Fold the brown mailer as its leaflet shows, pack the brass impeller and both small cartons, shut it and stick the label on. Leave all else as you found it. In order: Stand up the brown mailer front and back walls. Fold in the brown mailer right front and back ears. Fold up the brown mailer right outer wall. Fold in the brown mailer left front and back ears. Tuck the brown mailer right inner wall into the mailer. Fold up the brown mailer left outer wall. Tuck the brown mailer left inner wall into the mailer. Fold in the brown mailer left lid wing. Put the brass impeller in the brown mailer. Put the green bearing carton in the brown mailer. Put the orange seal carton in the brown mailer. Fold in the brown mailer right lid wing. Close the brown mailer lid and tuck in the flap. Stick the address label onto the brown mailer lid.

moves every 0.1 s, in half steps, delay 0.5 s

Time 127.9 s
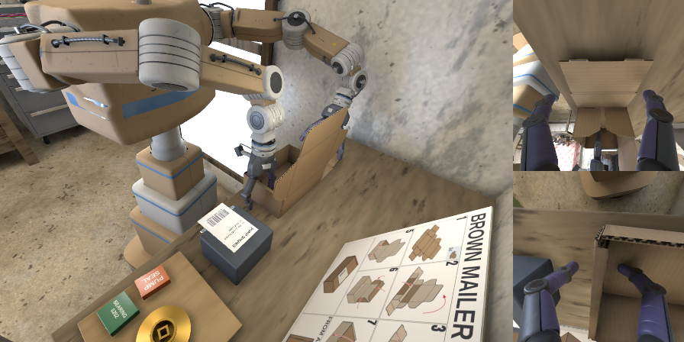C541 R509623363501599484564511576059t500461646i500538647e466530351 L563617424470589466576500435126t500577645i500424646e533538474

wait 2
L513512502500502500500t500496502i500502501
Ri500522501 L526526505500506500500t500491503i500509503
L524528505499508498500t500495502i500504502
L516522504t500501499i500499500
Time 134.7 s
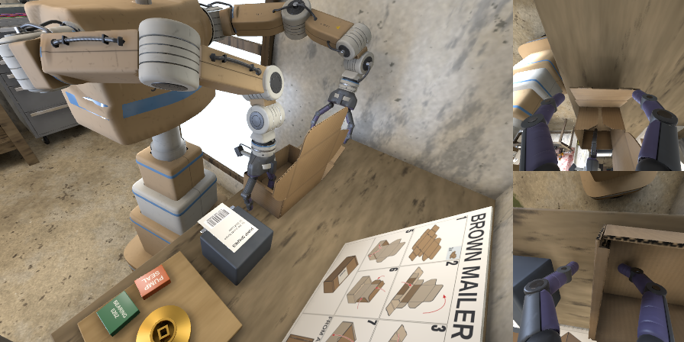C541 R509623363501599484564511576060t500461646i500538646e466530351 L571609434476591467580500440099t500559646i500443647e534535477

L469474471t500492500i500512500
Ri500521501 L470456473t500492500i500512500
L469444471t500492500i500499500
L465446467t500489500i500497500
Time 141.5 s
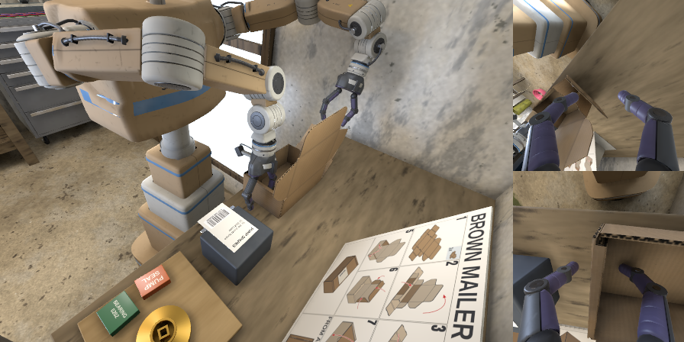C541 R510623363501599485564511576061t500461646i500539647e468529349 L572594431475593475593531522061t500538646i500461646e542521479

L506502510508466509500e500506496
L505502509508466509500e497504495
L505500509508468509500e499508491
Ri500508502 L502498503505480504500e500506493
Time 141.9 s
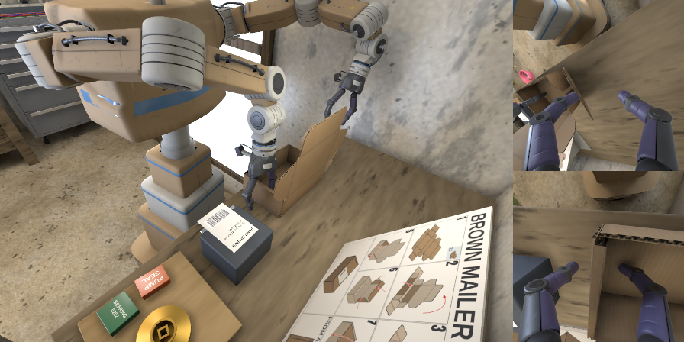C541 R510623363501599485564511576061t500461646i500539647e468529349 L574594433474593474583535544061t500538646i500461646e542521479

hold
Ri500507502 L496498500500500500500
hold
hold
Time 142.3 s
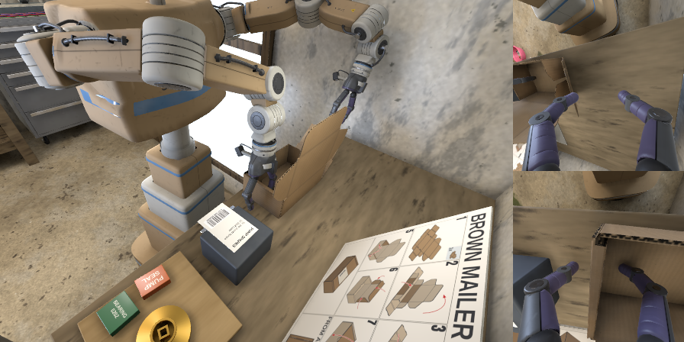C541 R510623364501599485564511576061t500461646i500539647e468529349 L576595435474593473566538565061t500538646i500461646e542522479

hold
hold
L493496500
hold
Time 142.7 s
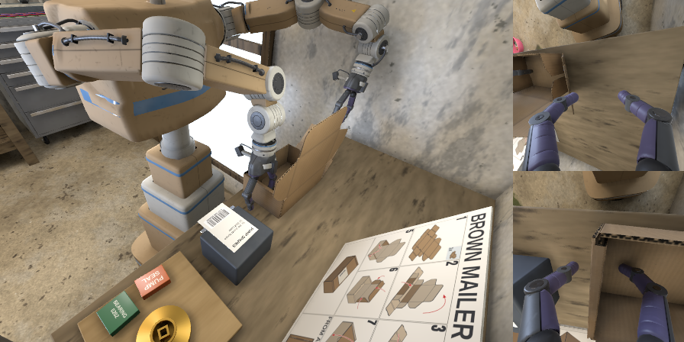C541 R510623364501599485564511576061t500461646i500539646e468529349 L576595435474593473564537567061t500538646i500461646e543523479

Ri500506502
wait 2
L488526495496500505500
L482554492491498508500
L481562490491498508500
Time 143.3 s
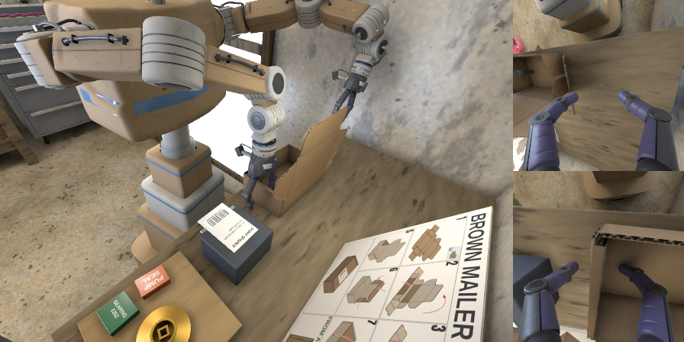C541 R510623364501599485564511576061t500461646i500539646e468529349 L576595435474593473564538567061t500538646i500461646e543522479

Ri500505503 L480554489491498508500
L476516482492498507500
L469480474
L464466466497500502500
L459470461496500505500
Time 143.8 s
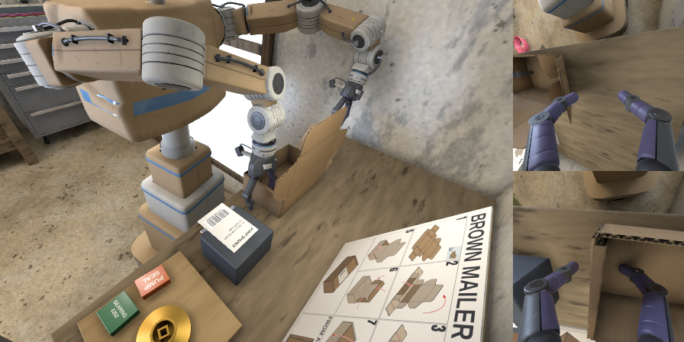C541 R510623364501599485564511576061t500461646i500539646e468529349 L573605434470590468561544566061t500538646i500461646e545530483

L454478457492500507500
L452486454491500508500
L452498454488500512500
L454510453484500516500i500501501
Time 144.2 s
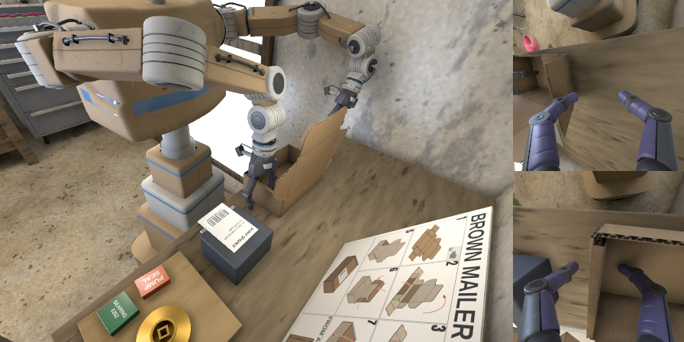C541 R510623364501599485564511576060t500461646i500538647e468529349 L568604428467587464559548564060t500538646i500462646e546531485

L454516453482500517500
L461516460483500515500
L474510476489500509500
Ri500505502 Li500499500
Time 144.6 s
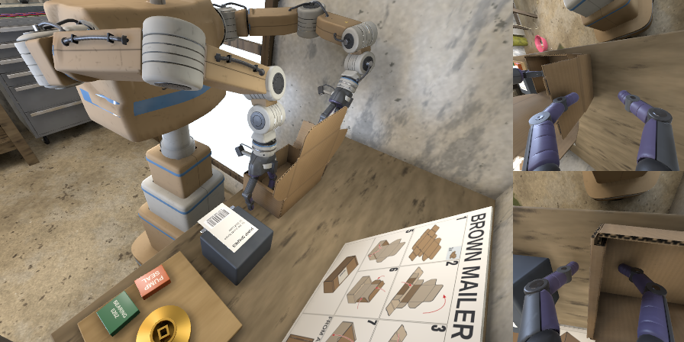C541 R510623364501599485564511576060t500461646i500538647e468529349 L558602418462583459556556561060t500538646i500462646e546533486

hold
Li500497500
L495498499t500494500i500506500
L492500493500500500500t500488500i500512500
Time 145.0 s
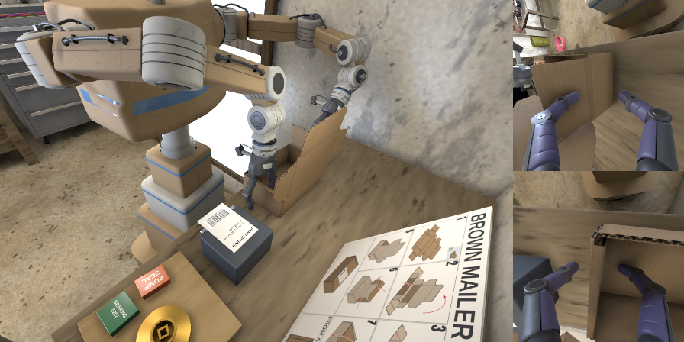C541 R510623364501599485564511576060t500461646i500538647e468529349 L551605410454573450550568554058t500538646i500464647e547541486

L486502487498500501500t500488500i500512500
L483504487t500488500i500511500
Ri500505502 L483504487498500501500t500496499i500505499
L482504485498500504500t500486495i500518494
L482506485t500476490i500530486
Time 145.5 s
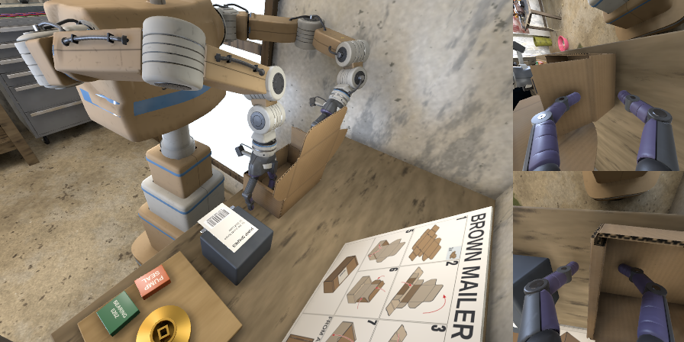C541 R510623364501599485564511576060t500461646i500538647e468529349 L550605409454573450549568554053t500536646i500466647e547542486

L485512486t500472487i500533482
L489514490t500508504i500484507
Ri500505502 L492514493i500475510
L489516493501500497500i500470512
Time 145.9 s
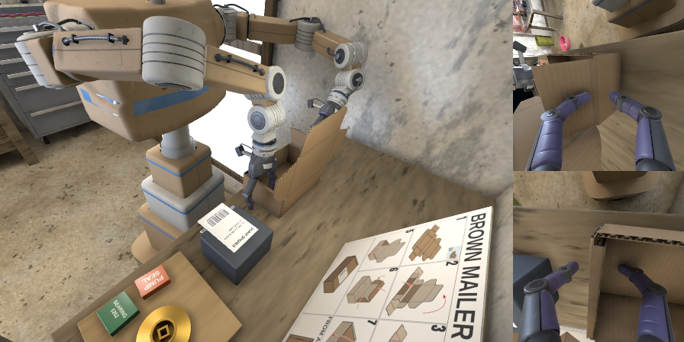C541 R510623364501599485564511576060t500461646i500538647e468529349 L548605407453571448548570552024t500523646i500483644e547544486

L483518487510502489500i500469511
L481516483521502481500i500469510
Ri500514503 L479518484528500477500i500471509
Ri500519503 L480520486529500474500i500472508
